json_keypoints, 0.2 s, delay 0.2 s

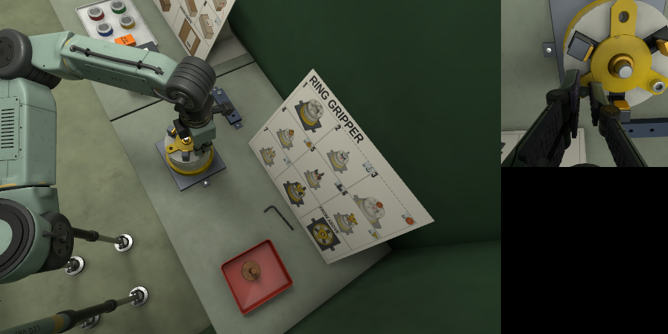R 608 100 128, 0 0 -100, -6 100 0, 10. Base. Camera 537 -190 760, 24 27 -93, 90 -42 11
{"arm": {"points": [607.9, 99.5, 248.0, 608.7, 84.8, 128.0, 607.0, 114.5, 128.1]}, "base": [0.0, 0.0, 0.000]}

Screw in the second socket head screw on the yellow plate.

{"arm": {"points": [608.1, 98.3, 248.2, 604.1, 89.2, 128.2, 612.2, 107.9, 128.2]}, "base": [-0.2, 0.0, 0.000]}
